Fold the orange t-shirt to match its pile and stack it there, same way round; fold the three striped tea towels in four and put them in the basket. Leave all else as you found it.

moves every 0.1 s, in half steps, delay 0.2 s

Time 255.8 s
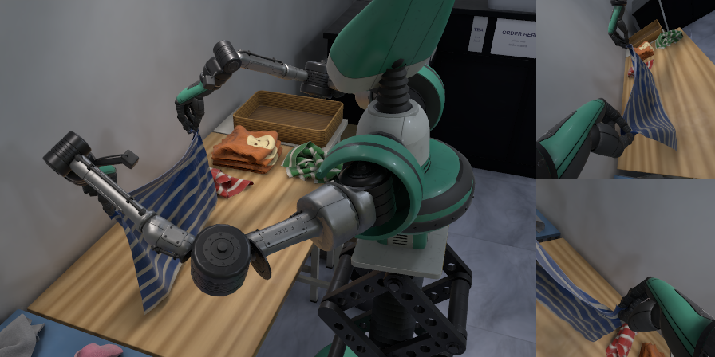C533 R448663566501600500402501522000t516544623i522555626m504551624r488547622l473549609e535648606 L413663476501600500502500400000t516459623i517444624m507455563r490457556l478458551e478642416

R469520520 L465520515
R485530511 L485530505
R506538500 L504538498
R524540492 L522540490
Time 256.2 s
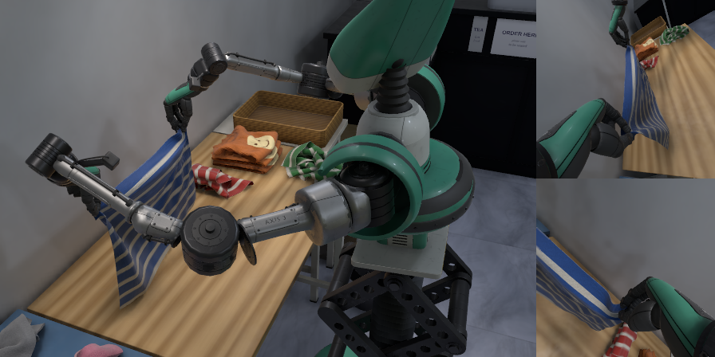C533 R440667571501600500403501522000t516544623i522555626m504551624r488547622l473549609e534650604 L405667480501600500502500400000t516459623i517444624m507455563r490457556l478458551e474642423

R535538488 L533536487
R537536485 L539534484
R539534484 L542534484
R539532484 L542534484501500499500
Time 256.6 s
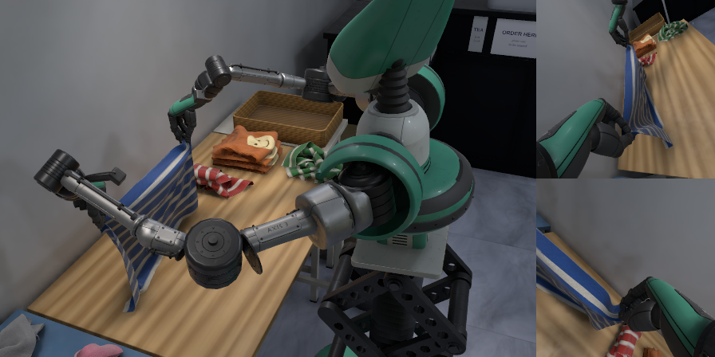C533 R445675569500600501403500522000t516544623i522555626m504551624r488547622l473549609e539655607 L410675478500600500502500400000t516459623i517444624m507455563r490457556l478458551e479647415

R540534485e529512515 L540534485
R540534485 L540532485
R540532485 L540532485
R540534485 L539534484
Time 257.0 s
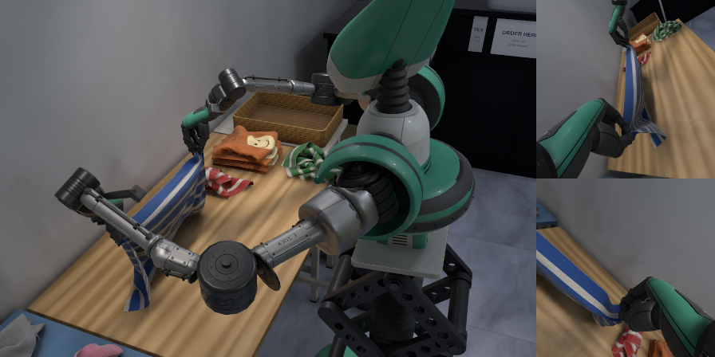C533 R454684566500600501403500523000t516544623i522555626m504551624r488547622l473549609e545658610 L419684474500600500502500400000t516459623i517444624m507455563r490457556l478458551e485650405

R539534484 L539534484
R539534484 L539534484
R540534485 L540534485
R540532485 L542532484
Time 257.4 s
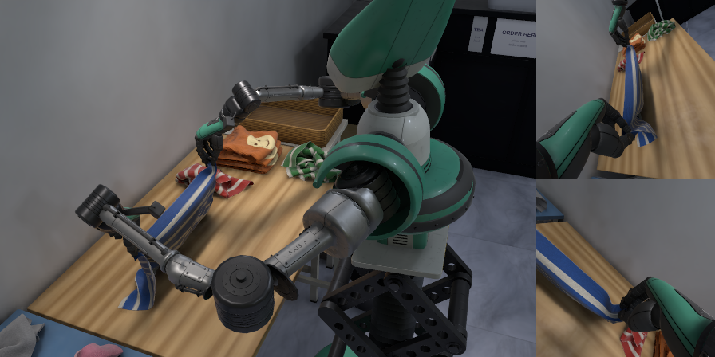C533 R462690563500600500403500522000t516544623i522555626m504551624r488547622l473549609e550662612 L427690471500600500502500400000t516459623i517444624m507455563r490457556l478458551e491651398

R540534485 L542532484
R539534484 L539534484
R539532484 L539534484
R539532484 L539532484
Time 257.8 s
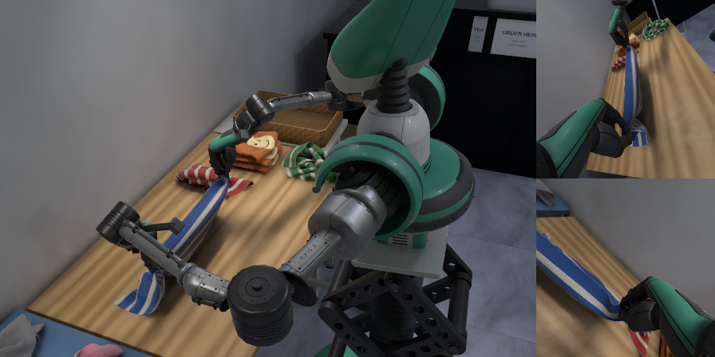C533 R472698559500600500403500522000t516544623i522555626m504551624r488547622l473549609e556665614 L437698468500600500502500400000t516459623i517444624m507455563r490457556l478458551e498649391

R540534485e523504507 L542532484
R540534485 L542532484
R542532484 L542532484
R542532484 L539532484501500499500
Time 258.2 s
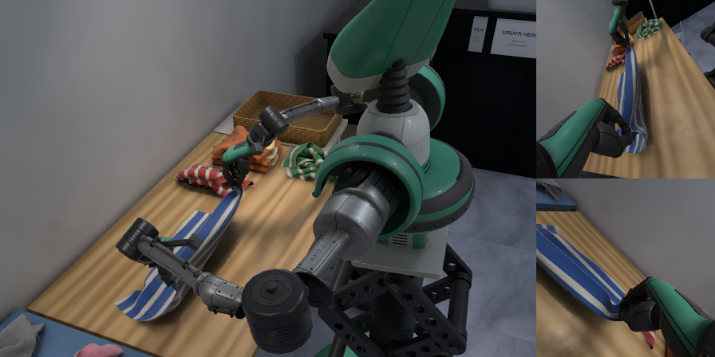C533 R480706556500600500403500523000t516544623i522555626m504551624r488547622l473549609e561666615 L445706464500600500502500400000t516459623i517444624m507455563r490457556l478458551e504645386

R539532484 L539532484
R535530485 L536530487
R530526487 L532526488
R524520492 L522520490
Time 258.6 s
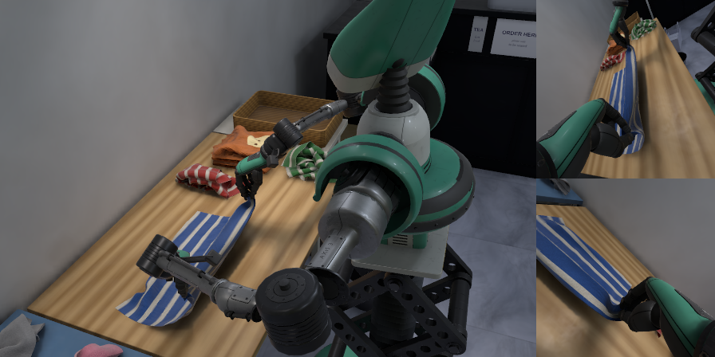C533 R488712553500600500403500523000t516544623i522555626m504551624r488547622l473549609e566669615 L453712462500600500502500400000t516459623i517444624m507455563r490457556l478458551e510641383

R517514496 L517512493
R510506498 L508506497
hold
hold
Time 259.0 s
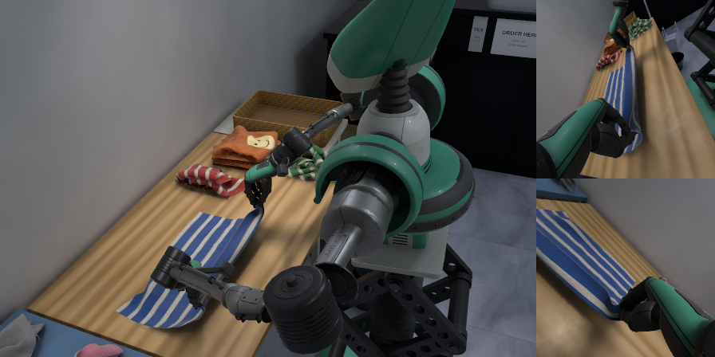C533 R492716551500600500403500522000t516544623i522555626m504551624r488547622l473549609e568670615 L457716460500600500502500400000t516459623i517444624m507455563r490457556l478458551e511639382

hold
hold
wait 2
R505502497498498496500 L508500497
R514502494497498492500 L517502493
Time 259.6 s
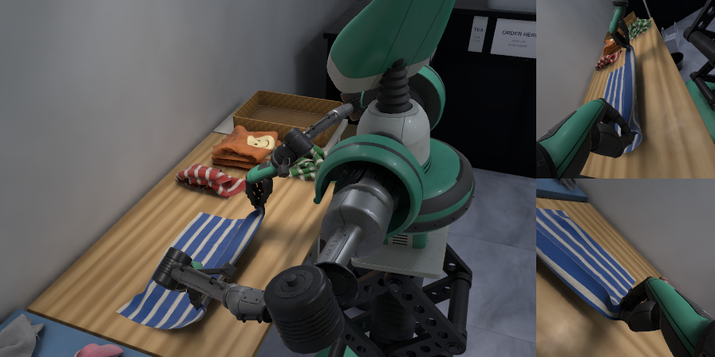C533 R492716551500600500403500523000t516544623i522555626m504551624r488547622l473549609e568670615 L457716460500600500502500400000t516459623i517444624m507455563r490457556l478458551e511639382

R524504492494496486500 L526504489
R529506488492494482500 L533506487
R532506486490494481500 L537506485
R532506486490496481500 L537506485
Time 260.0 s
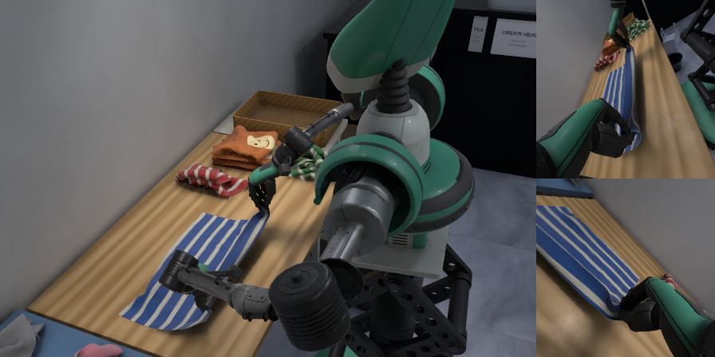C533 R497717549510599496402510519000t516544623i522555626m504551624r488547622l473549609e569669615 L462717458500600500502500400000t516459623i517444624m507455563r490457556l478458551e514636380

R529506488492496482500 L533504487e524486492
R525506490493496483500m501491496 L526504489e519488493
R519504493495498488500 L519502493
R512502495497498492500 L515502495
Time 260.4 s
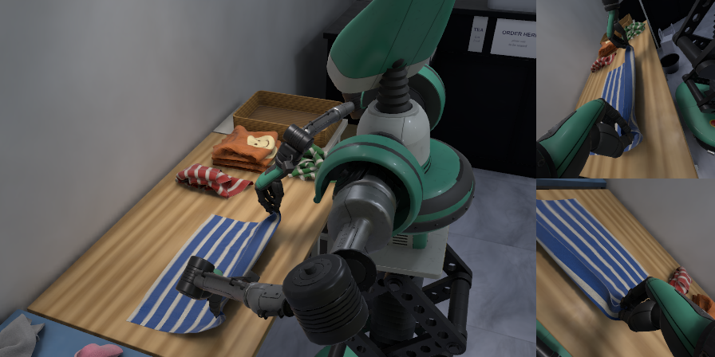C533 R504718547523597491404524515000t516545623i522555626m504551624r488547622l473549609e569669616 L469718455500600501502501400000t516459623i517444624m507455563r490457556l478458551e519632379

R507502498497498495500 L508500497
hold
L500500500
hold
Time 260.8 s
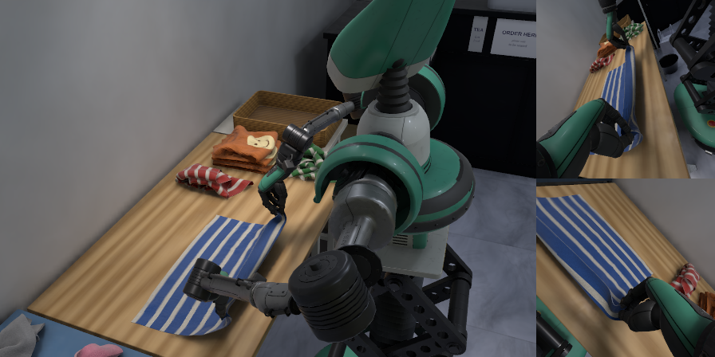C533 R506718546527596489405529514000t516545623i522555626m505551625r488547622l473549609e569669616 L471718454500600500502500400000t516459623i517444624m507455563r490457556l478458551e520630378

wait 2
R492498503503500503500 L492498503499500501500
R482496508503502505500 L479496508
R471494512505502510500e489494501 L467496513
R463492515506504511500 L458494516
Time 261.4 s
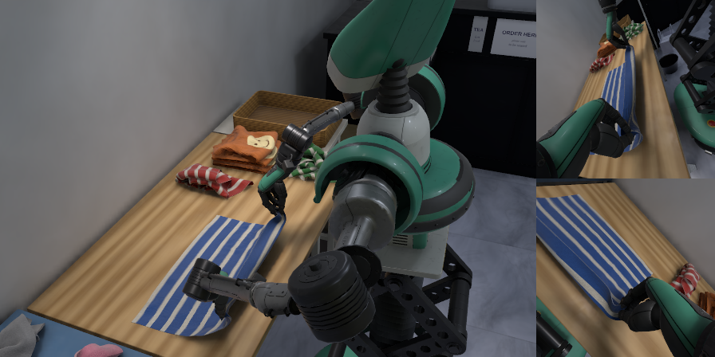C533 R505718546526596490405527514000t516545623i522555626m505551625r488547622l473549609e569669616 L470718455500600500502500400000t516459623i517444624m507455563r490457556l478458551e519631379

R458492516506504514500 L456494517
R457492518506504514500 L456494517
R460494518506502514500 L456496519
R461498516506502514500 L456498519
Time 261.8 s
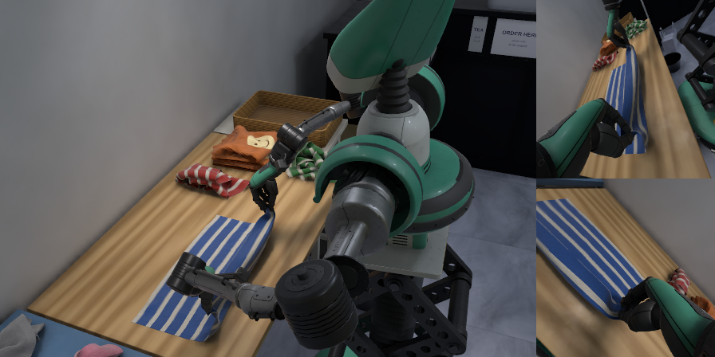C533 R496717550517598494403518518000t516544623i522555626m505551625r488547622l473549609e566669615 L461717458500600500502500400000t516459623i517444624m507455563r490457556l478458551e513638381

R461502516505504512500 L454502518
R461506516505504512500 L454506518499500501500
R461506516505504512500 L456506519
R463508518505504512500 L457506518
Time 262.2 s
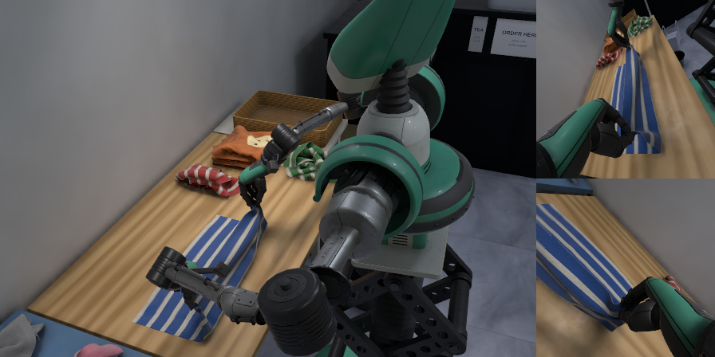C533 R487717553508600497402508520000t516544623i522555626m505551625r488547622l473549609e564670614 L451717462500600500502500400000t516459623i517444624m507455563r490457556l478458551e506645385

R461512516503504508500 L458510516
R463516515503504505500 L460516518
R464520516502504504500e484502494 L460522518
R464522516501504501500 L461524516
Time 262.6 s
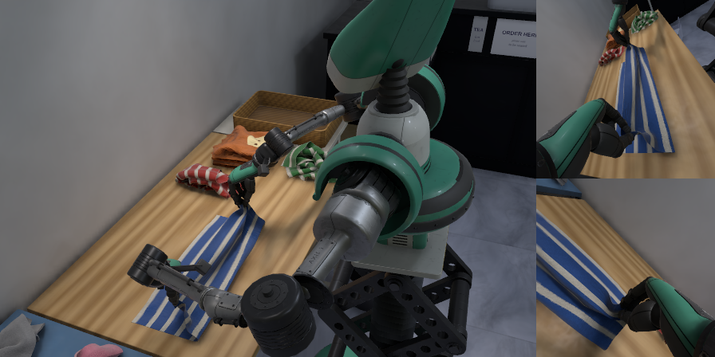C533 R478719557501600500403501523000t516544624i522555626m505551625r488547622l473549609e562672613 L442719466500600499502499400000t516459623i517444624m507455563r490457556l478458551e500652390

R464524516500504500500 L464524516
R465526515500506500500 L464524516
R468528514499506501500 L465528515e476518532
R471532514499504501500 L470532513
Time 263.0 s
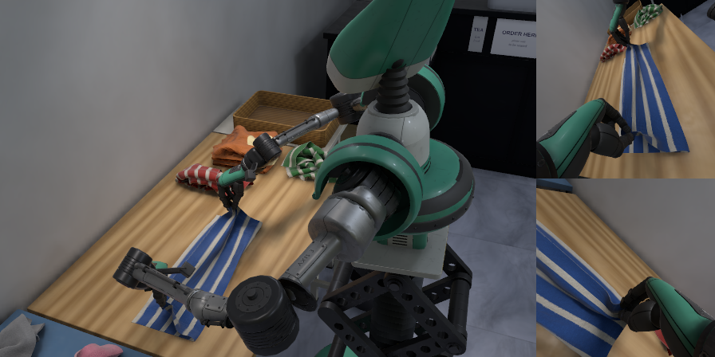C533 R470724560500600501404500526000t516544624i522555626m505551625r488547622l473549609e558673610 L434724469500600499502499400000t516459623i517444624m507455563r490457556l478458551e495658397

R475530513500504500500 L472530513
R481528510501504501500 L478528510
R483520507 L483520507
R489514506500502500500 L488514505
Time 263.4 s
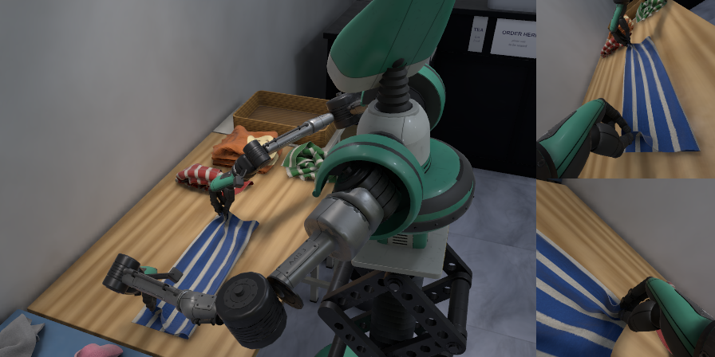C533 R464731563500600500405500530000t516544623i522555626m505551625r488547622l473549609e556675608 L427731472500600499502499400000t516459623i517444624m507455563r490457556l478458551e490662403

R495506503
hold
hold
hold
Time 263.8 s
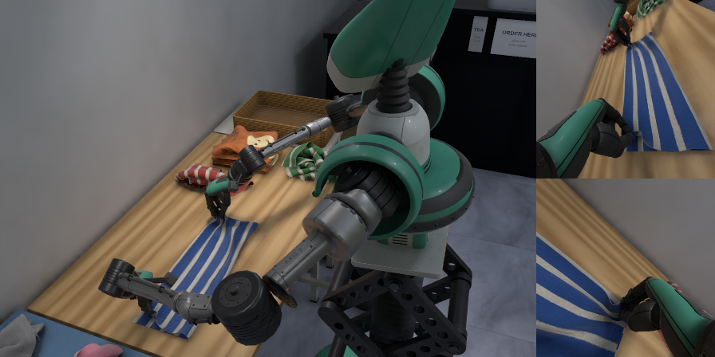C533 R462734564500600500405500531000t516544623i522555626m505551625r488547622l473549609e555676607 L425734473500600499502499400000t516459623i517444624m507455563r490457556l478458551e490663405

hold
L500500500
hold
R504500498 L500502500
R508500497 L497504500
R515502495 L494508500
R519502493 L494510500
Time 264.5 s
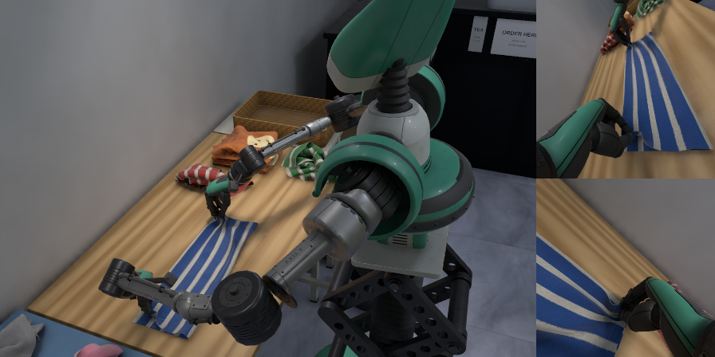C533 R463734563500600500405500531000t516544623i522555626m505551625r488547622l473549609e555676607 L425734473500600499502499400000t516459623i517444624m507455563r490457556l478458551e489664406

R519502493 L496510502
R517502493 L496508502
R512502495 L494506500
R508500497 L497504500
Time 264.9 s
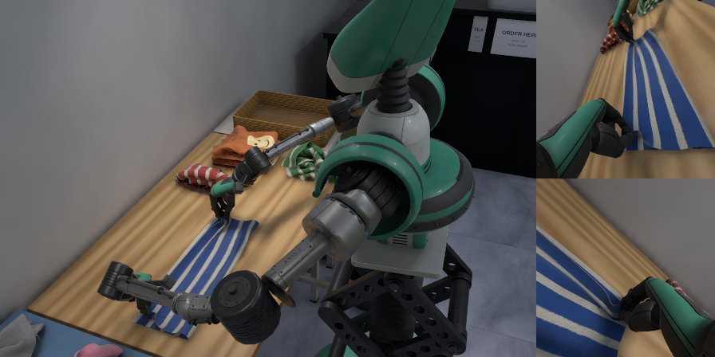C533 R466734562500600500405500531000t516544624i522555626m505551625r488547622l473549609e558676608 L424736473500600499502499400000t516459623i517444624m507455563r490457556l478458551e489665407

hold
R501500501 L500500500
hold
hold
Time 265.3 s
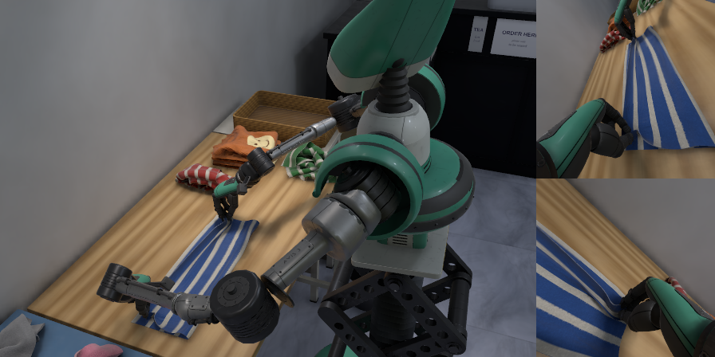C533 R468734562500600500405500531000t516544624i522555626m505551625r488547622l473549609e558676608 L423737473500600499502499400000t516459623i517444624m507455563r490457556l478458551e489665408

Rt504532482 Lt503473486i505528485
Rt503523488i497484493m500495497r500502500l499502500 Lt502478490i504523489
Rt500506497i498494497m499501499r500507500l499506500 L500500500t501481492i503519491
Rt499494500i499501499m499506500r500510500l500507500 Lt501484494i502517493
Rt500492501i500501499m499507501r500508500l500507500 Lt500486495i501515494
Rt500491501m500506501r500505500l500505500 Lt500488496i500513495
Rt500493501i500502500m500505501r500504500l500505500 Lt502489496
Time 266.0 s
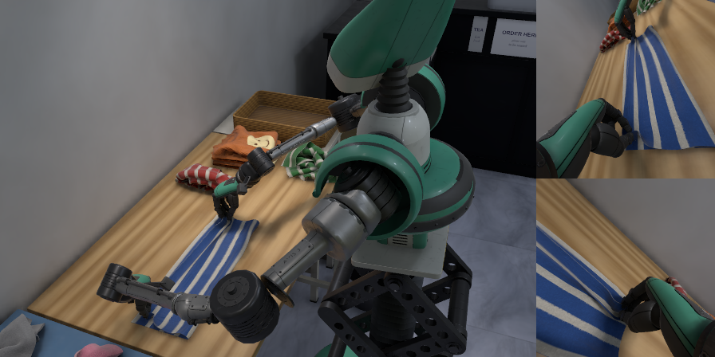C533 R468734562500600500405500531000t515542623i521557625m504554624r488555622l472555609e558676608 L423737473500600499502499400000t515459623i516444624m507455563r490457556l478458551e489665408

Ri500503500l500505500 Lt501493497i501509497m500500502r500501502l500500501
R497500500t500497500i500504500r500504500l500505500 Lt501502500i500501500m500502504r501503504l501502505
R496500502t500497500i500504500m500503500r500504500l500505500 Lt500509501i499494501m500501507r500502508
R495500503l500503500 Li499495501r500501507l501502506
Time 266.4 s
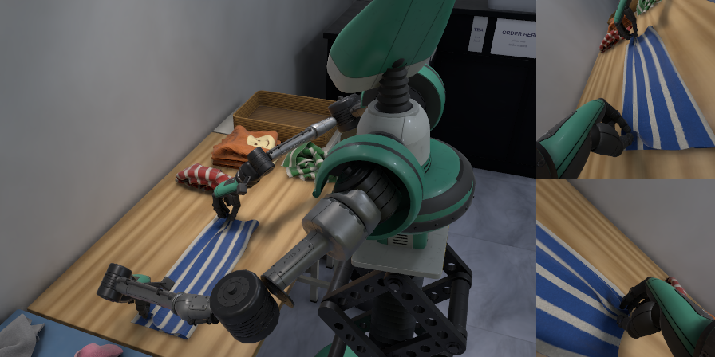C533 R468734562500600500405500531010t515534624i521559625m504560626r488559622l472561609e558676608 L423737473500600499502499400000t515459623i516444624m507455564r490458557l478458552e489665408

R495498503t500495500i500505500m500505499r500505500l500504500 Lt500512501i499490501m500500503r500500505l500501504
R493498502t500497500i500503500m500502500r500502500l500502500 Lt500504500i499497500m500500502l500500503
R493498502t500494500i500505500m500505500r500505500l500505500 Lt500507500i499493500m500500502r500500502
R495498503t500497500m500503500r500503500l500503500 L500498500t500501500i500498500r500500501l500500501
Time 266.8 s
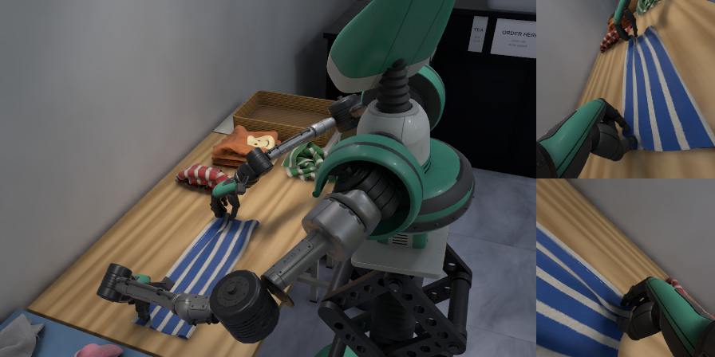C533 R466734562500600500405500531020t515529624i521564625m504564625r488565622l472567609e557676608 L423737473500600499502499400009t515471624i515436626m507456570r490460565l479461559e489665408

R495496503t500494500i500506500m500506500r500506500l500506500 L500494500t500506500i500493500m500500502
R496490502t500498500i500502500m500502500r500502500l500502500 L500490500t500502500i500498500m499500502
R496484502t500494500i500506500m500506500r500506500l500506500 L500486500t500506500i500494500
R495482503t500497500i500502500m500502500r500503500l500503500 L500482500m500500502
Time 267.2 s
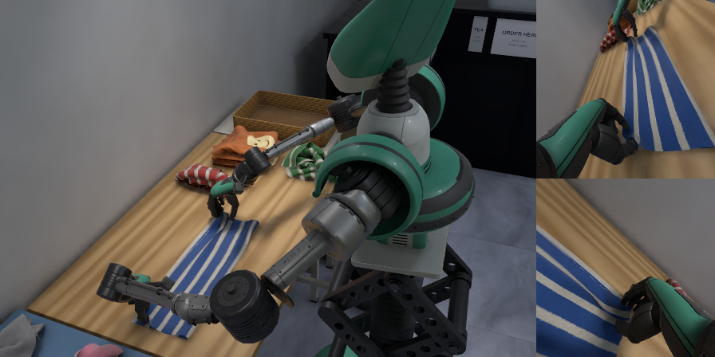C533 R465734563500600500405500531029t515525624i521569625m504569625r488569622l472571609e557676607 L423737473500600499502499400014t515474624i515432625m507456572r490460566l478461560e489665408

R495480503t500493500i500506500m500506500r500506500l500507500 L501478499m500500501
R494476500t500498500i500502500m500502500r500502500l500502500 L501476499
R494472500t501494500i500506500m500507500r500506500l500506500 L500472500
R495470503t501498500i500502500m500502500r500502500l501502500e492484506 L500470500
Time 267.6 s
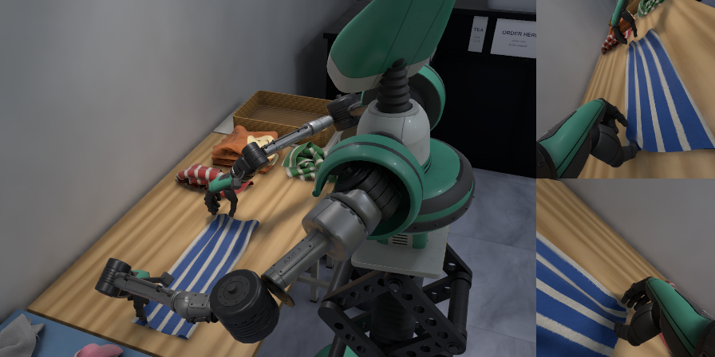C533 R464730563500600500405500531039t514520624i521574625m504574625r488574622l472577609e556675608 L423733473500600499502499400021t515478624i515428626m506456574r490460566l478461560e489663406

R495468503t500493500i500507500m500507500r500507500l501506500 L500468500
R495466503t500498500i500502500m500502500r500502500l500502500 L500466500
R496466502t500493500i500507500m500507500r500507500l500505500 L500464500
R495464503l500504500 L500464500
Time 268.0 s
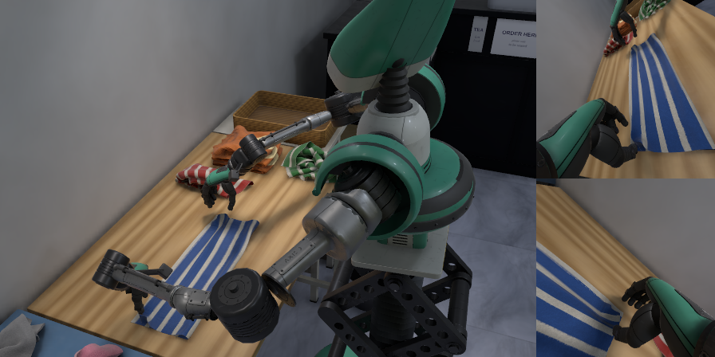C533 R463723564500600500405500531051t515514624i521580625m504580625r488581622l473583610e554672609 L423725473500600499502499400021t515479624i515428626m506456574r490460566l478461560e489661405

R497464500r500504500 L500466500
R500468500 L500470500
R500480500 L501480499
hold
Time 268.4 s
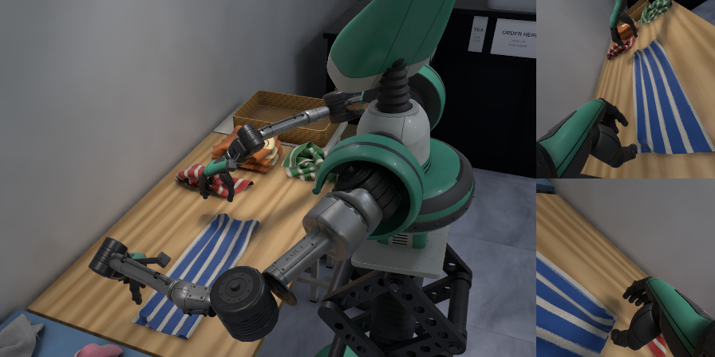C533 R462715564500600500405500531060t515510624i521584625m504585625r487585622l472587610e553670610 L423718473500600499502499400021t515479624i515428626m506456574r490460566l478461560e489659404

hold
hold
R498500493500494500500t500506500i500494500m500495500r500495500l500496500 L503494500500498500500
R498500485500486500500 L508488500500496500500
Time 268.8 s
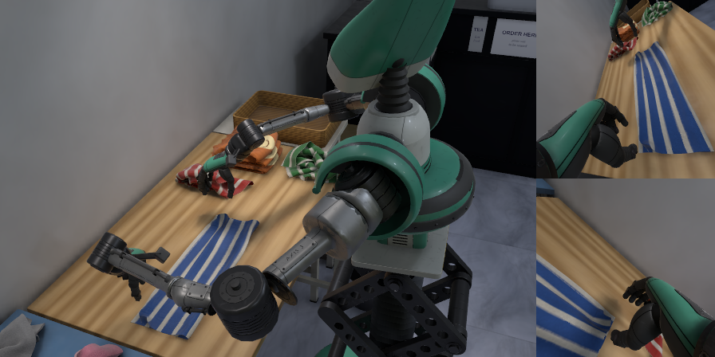C533 R462714564500600500405500531060t515510624i521584625m504585625r487585622l473587610e553670610 L423717473500600499502499400021t515479624i515428626m506456574r490460566l478461560e489659403

R497500473500476500500t500506500m500495500r500495500 L514482496500494500500
R495500466500470500500m500499500r500497500l500497500 L518478492500492500500
R494498465500468500500t501514498i500493499m500497499r500498500 L519476493501490499500
R494498465499466501500t500502500i500498500m500499500 L519476493501490499500
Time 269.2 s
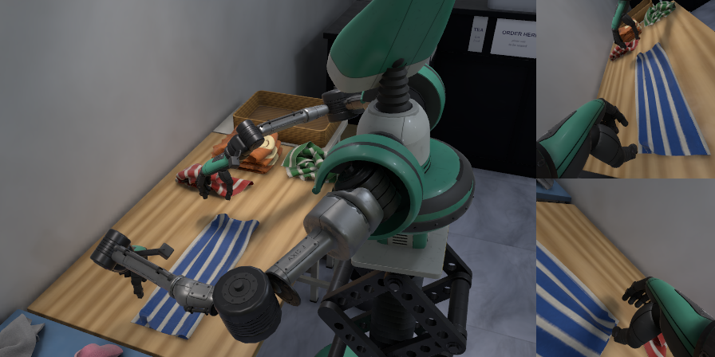C533 R461715559500600501401500515048t515516624i521579625m504580625r488579622l473582610e552670609 L426714472499600499506499400021t515479624i515428626m506456574r490460566l478461560e491656400

R494500465499466501500t501512498i500493499m500495499r500499500e490492499 L519476493500492500500
R494500465500468500500t499493501i500503501m500499501 L521474495500492500500
R494498462500468500500 L520474496501490499500
R495500463500468500500t499492501 L518474495501490499500
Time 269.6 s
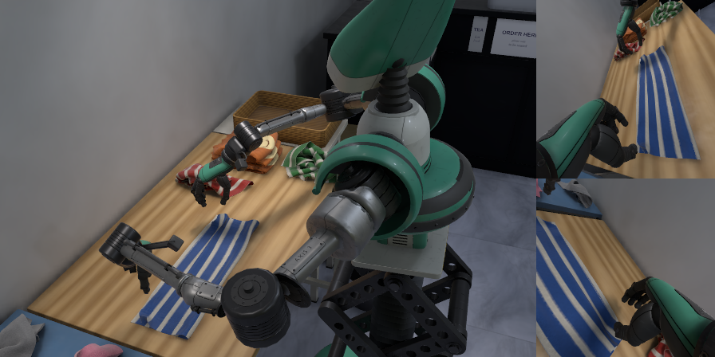C533 R460715551500600501400500491035t516524623i521573625m504576625r488578622l473580610e550668609 L430708471500600500513500401021t515479624i515428626m506456574r490460566l478461560e495653395

R494500465500466500500 L518476492500492500500
R494498465499466501500 L519476493500492500500
R494500465497468500500 L518474495500490500500
R495502463499468499500 L521474495501490499500
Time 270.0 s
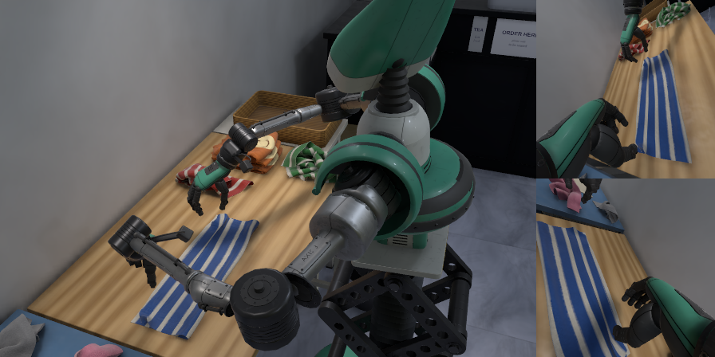C533 R458715543500600500407500463046t515517624i521577626m504577626r488578622l473580610e547668607 L434702470500600500521500402021t515479624i515428626m506456574r490460566l478461560e499649391

R492508464500468500500 L525476496501490499500
R492512464500468500500 L529480494500486500500
R495516463500466500500 L532480494500484500500
R495518463499466501500 L534478495500484500500
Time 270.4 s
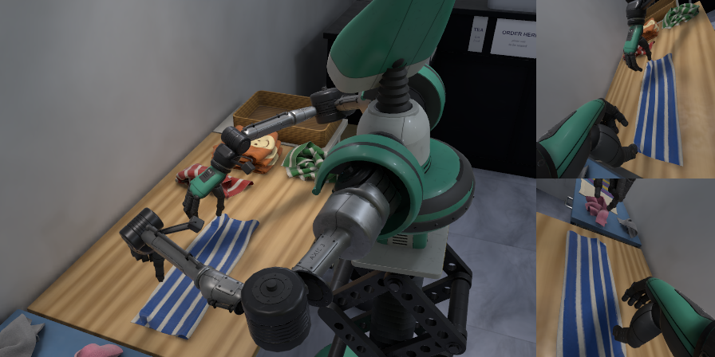C533 R457717535500600500419500442046t515517624i521577626m504577626r488578622l473580610e542668604 L440698468500600500530500405021t515479624i515428626m506456574r490460566l478461560e503645387

R492520464499468501500 L534478495499484499500
R492520464500468500500 L534478495500484497500
R494520462500468500500e472500475 L534478495501484499500
R494520462500468500500 L534480495500484500500
